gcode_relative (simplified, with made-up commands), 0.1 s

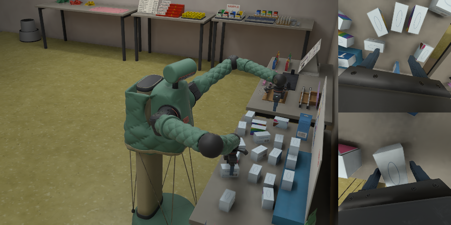R 489 -132 45, 0 0 -100, 46 -89 0, 79. L 655 445 248, 0 0 -100, 0 100 0, 79. Base. Camera 826 -1901 1334, -35 82 -46, 92 39 1

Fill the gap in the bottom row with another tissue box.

T1 G91 G1 X0.0 Y0.3 Z-2.2
T2 G91 G1 X-0.2 Y0.4 Z-0.1
